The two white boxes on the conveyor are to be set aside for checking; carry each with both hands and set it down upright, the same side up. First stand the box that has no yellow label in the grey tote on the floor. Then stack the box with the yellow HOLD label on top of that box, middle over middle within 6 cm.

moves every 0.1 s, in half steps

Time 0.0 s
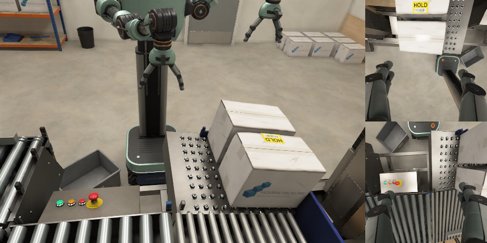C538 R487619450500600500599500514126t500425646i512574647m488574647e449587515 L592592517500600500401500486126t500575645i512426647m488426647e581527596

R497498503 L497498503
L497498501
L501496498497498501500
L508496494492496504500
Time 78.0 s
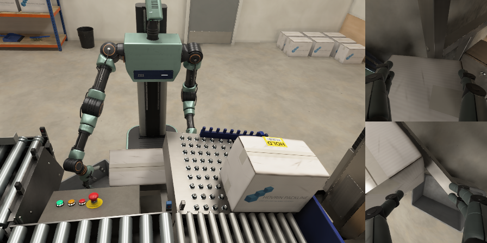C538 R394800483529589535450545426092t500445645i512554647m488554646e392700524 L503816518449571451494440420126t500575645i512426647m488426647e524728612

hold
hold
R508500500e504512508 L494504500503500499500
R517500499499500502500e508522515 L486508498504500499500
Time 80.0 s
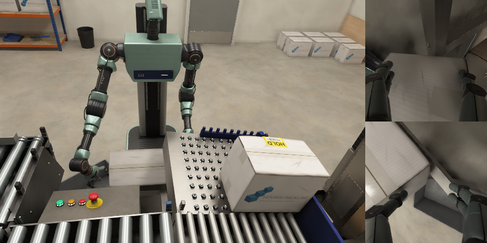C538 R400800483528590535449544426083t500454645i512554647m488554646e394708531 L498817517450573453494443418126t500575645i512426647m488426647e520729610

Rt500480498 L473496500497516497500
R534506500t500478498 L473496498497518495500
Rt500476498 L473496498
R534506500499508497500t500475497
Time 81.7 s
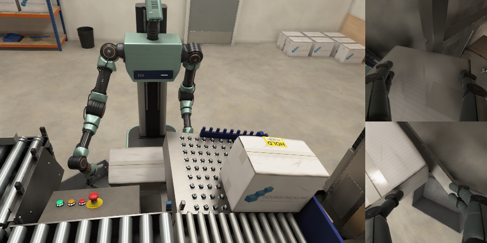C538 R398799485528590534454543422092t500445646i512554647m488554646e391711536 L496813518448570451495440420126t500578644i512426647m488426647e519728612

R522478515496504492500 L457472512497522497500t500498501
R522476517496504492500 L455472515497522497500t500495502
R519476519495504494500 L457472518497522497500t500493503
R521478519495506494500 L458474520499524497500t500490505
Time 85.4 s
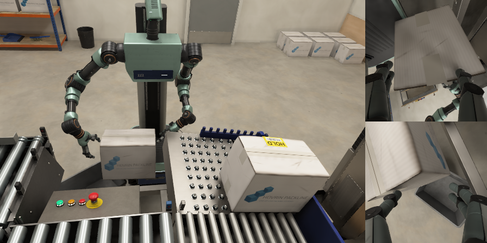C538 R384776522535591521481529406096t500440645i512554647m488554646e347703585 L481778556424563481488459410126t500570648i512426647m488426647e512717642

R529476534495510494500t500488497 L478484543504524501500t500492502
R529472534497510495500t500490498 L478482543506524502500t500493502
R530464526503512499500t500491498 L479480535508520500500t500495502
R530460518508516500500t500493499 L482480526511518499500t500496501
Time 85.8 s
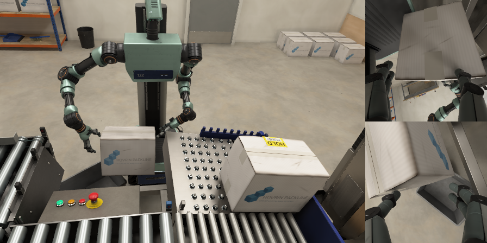C538 R384771529534592520485526404098t500439644i512554647m488554646e339691588 L480774564422561486488463408126t500569648i512426647m488426647e513714646

R532456510510520501500t500494499 L482480517513516500500t500498501
R532454506510520501500t500496499 L483482514510518501500t500498500
R530456503510518503500t500496499 L482484509508518502500t500498501
R530460503508518502500t500496499 L481486507506518502500t500497501
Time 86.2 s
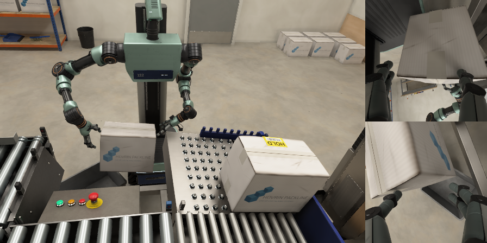C538 R385764530530592524484530406094t500442645i512554647m488554646e335683584 L480771567421561491490473404126t500573646i512426647m488426647e514713647

R529466501506518502500t500495500 L482488505503518503500t500497501
R527472500506516502500t500494500 L480490504501518503500
R527478500 L482492503499520502500
R527486500503516499500 L482492503
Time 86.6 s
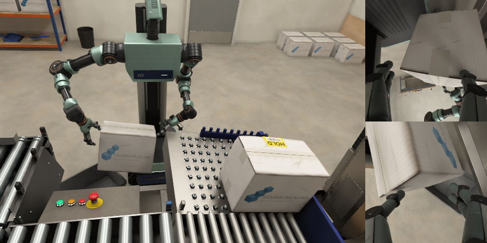C538 R385758530527593527482532407089t500448646i512554647m488554646e333680581 L479770567420560494491478403126t500578644i512426647m488426647e514714646

R525492501
Rt500489499 Lt500492504
R525494501 L483494501t500491504
Rt500488498
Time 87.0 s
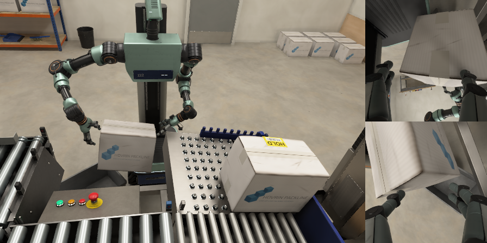C538 R385758531527593527481532407089t500448646i512554647m488554646e333679581 L479770567420560494491479403126t500578644i512426647m488426647e513714646

Rt500488498 Lt500490504
Rt500487498 Lt500489504
hold
Rt500487498
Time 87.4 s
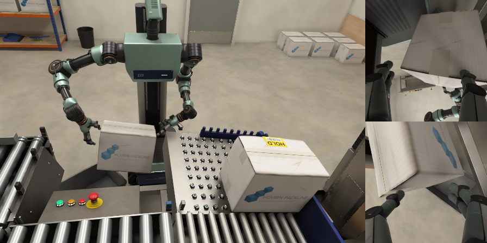C538 R385758531527593527481532407090t500447645i512554647m488554646e333679581 L479770567420560494491479403126t500577645i512426647m488426647e513714646

Rt500486498 Lt500489504
L482494503493520502500
Rt500487499
hold
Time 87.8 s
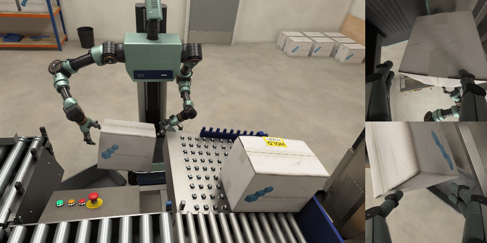C538 R385758531527592527482533407093t500444645i512554647m488554646e333679581 L479770567420560494491479403126t500575645i512426647m488426647e514714646

hold
hold
Rt500491499
Rt500492499
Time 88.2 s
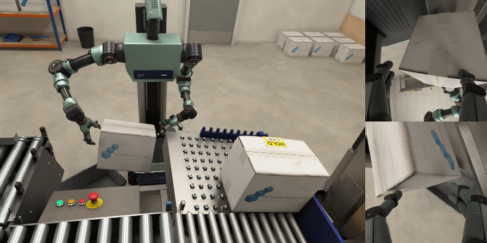C538 R385758531527592527482533407094t500442646i512554647m488554646e333679581 L479770567420560494491479403126t500575645i512426647m488426647e514714646

Rt500493499
R528492498500516500500 L483496501
R528488498t500493499
R528484496499518502500t500494499 L484496499492522500500
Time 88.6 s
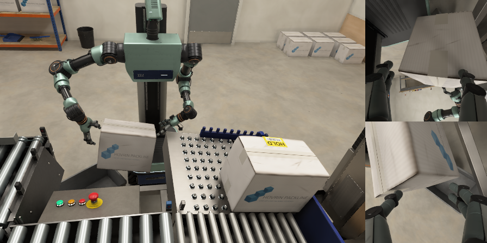C538 R385757530525593527482532407093t500443646i512554647m488554646e333679581 L480770567420560494491479403126t500575646i512426647m488426647e514714646

R530478499499518504500 L484496499492524500500
R530472497498516506500 L482496497491526501500
R533466496498516508500 L482498497491526501500
R533464494497518510500 L481498494491526501500
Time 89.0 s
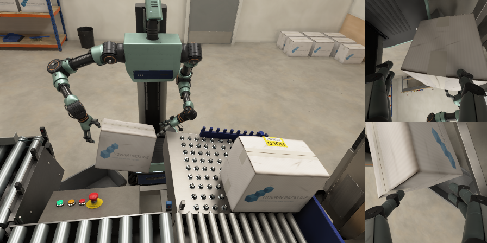C538 R386752529519595526480530407089t500447646i512554647m488554646e332677579 L480771566421561496488479403126t500571647i512426647m488426647e514715644

R533462496497518510500t500490498 L479498493491526503500t500496502
R533462496498518508500t500488498 L475500492490526505500t500501500
R533462496498518506500t500486498 L474498490489526507500t500506498
R530464497496518505500t500484498 L472498489489524509500t500512497
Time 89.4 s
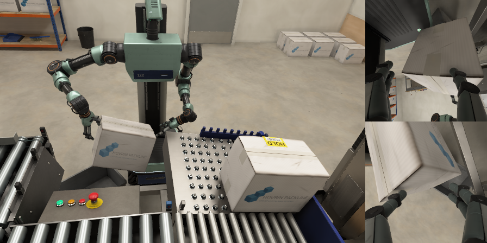C538 R387744528512596525476527407085t500451645i512554647m488554646e333678576 L479773566420560501483478404114t500557651i512426647m488426647e513717641

R530464497496518505500t500482498 L471500487488524511500t500517495
R528466498496518505500t500481498 L469502486490522513500t500521494
R526468498494518505500t500479497 L467506485489520515500t500524493
R524472497494516505500t500478497 L463510484488520517500t500527492
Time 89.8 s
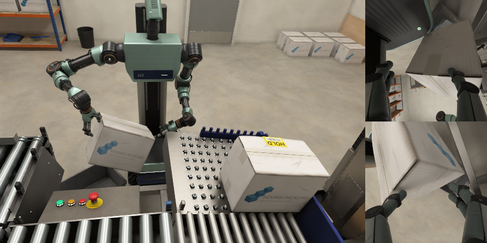C538 R388737526507597523470524408086t500451645i512554647m488554646e333677574 L477777564418557506477477406112t500555651i512426647m488426647e513720636

R523478499495514503500t500478497 L460512486488520517500t500528491
R521488498496514501500t500478497 L459512485488518519500t500528490
R519496500494514500500t500479497 L458512487488516519500t500528488
R519502500494514500500t500480497 L458512487486514519500t500529487
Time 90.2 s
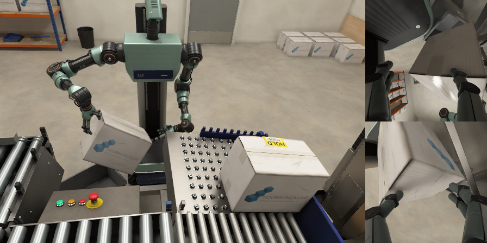C538 R388733525504597522469522408093t500443645i512554647m488554646e334679572 L473784563415551510474475407118t500561650i512426647m488426647e512723629

R518508502494514500500 L457510489486514519500t500529487
R519514500492514500500t500486498 L459510491486514517500t500527488
R517518499491516501500t500491499 L459512491485514516500
R515522498t500496500 L457512491485516516500t500521491
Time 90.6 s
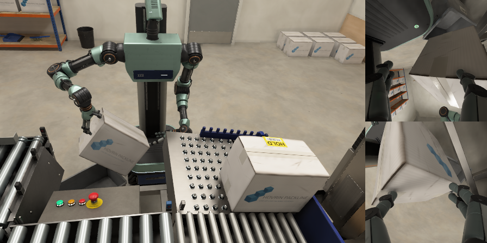C538 R387734525503598522469522408105t500431643i512554647m488554646e334681573 L469791562412546511475474407126t500573645i512426647m488426647e512725624

R513524498491516501500t500501501 L456510493485516516500
R511526497489518503500t500505501 L456510493483516516500t500513494
R511528497t500508502 L456510493481516515500t500509496
R511528497489518503500t500510502 L456508495481516515500t500507497
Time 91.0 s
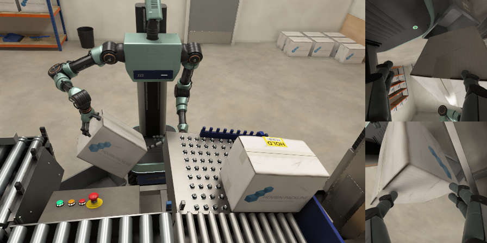C538 R386737524503598521468521408101t500436644i512554647m488554646e335682574 L466798562410541512476473407126t500579643i512426647m488426647e513726618

R511528499t500508502 L458504495481518515500t500506498
R512526502489516503500t500504501 L459498496t500506498
R514520502 L462492494480516511500
R516514503t500490500 L464488493
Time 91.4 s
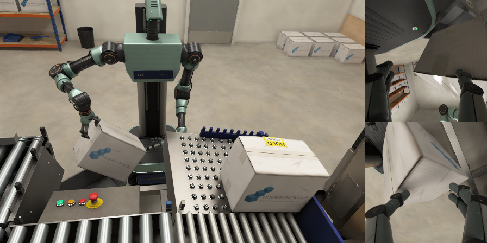C538 R384741524501598518465517408077t500460645i512554647m488554646e335683576 L463803563408538513475471408126t500569648i512426647m488426647e513727614

R516512503t500483500 L469484490482514509500t500515493
Rt500478500 Lt500518492
Rt500473500 L476480490t500521491
Rt500470499 Lt500525490
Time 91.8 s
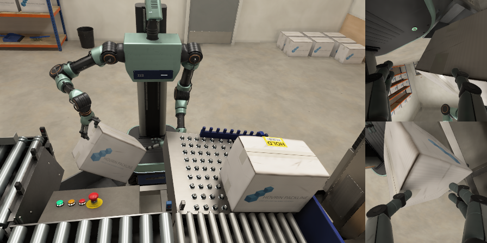C538 R384742523501599517463516408074t500462645i512554647m488554646e335683576 L462803563408537514473469409120t500563649i512426647m488426647e512727613

Rt500467497 Lt500527489
Rt500466496 Lt500529487
R519506506497506497500t500467495 Lt500530485
Rt500470495 Lt500530484
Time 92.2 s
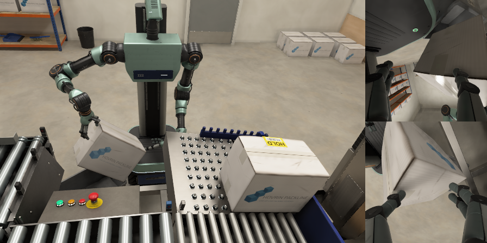C538 R384742523500598518465517408090t500446645i512554647m488554646e335683576 L462804563409538514473469409124t500567649i512426647m488426647e513727613

Rt500474495 Lt500529484
Rt500481496 Lt500527485
Rt500490497
Rt500501501 Lt500516491
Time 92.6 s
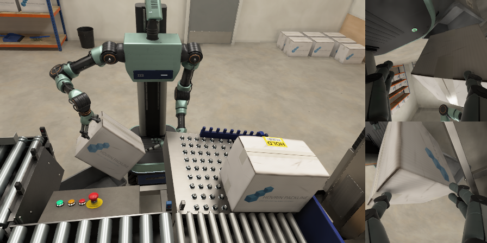C538 R384742524502598520468519407116t500420639i512554647m488554646e335684576 L462804562408537512476471408126t500587638i512426647m488426647e513727613

Rt500510504 Lt500507496
Rt500517506 Lt500498502
Rt500521506 Lt500489508
Rt500524506 Lt500484511
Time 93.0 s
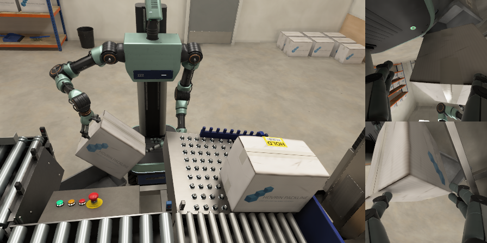C538 R384741524502598520469520407110t500427642i512554647m488554646e335683576 L462803562407535511478472407126t500597633i512426647m488426647e513728613

Rt500523505 Lt500482512
Rt500517502 Lt500481511
Rt500507501 Lt500485507
Rt500495501 Lt500494502
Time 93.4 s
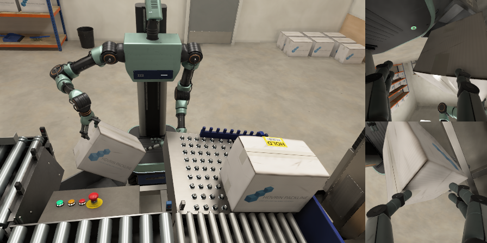C538 R384742523501598518465517408072t500465644i512554647m488554646e336684576 L462803563407536512476470408121t500564650i512426647m488426647e513727613

Rt500486501 Lt500507497
Rt500488500 Lt500508497
Rt500491499 Lt500506497
Rt500493500
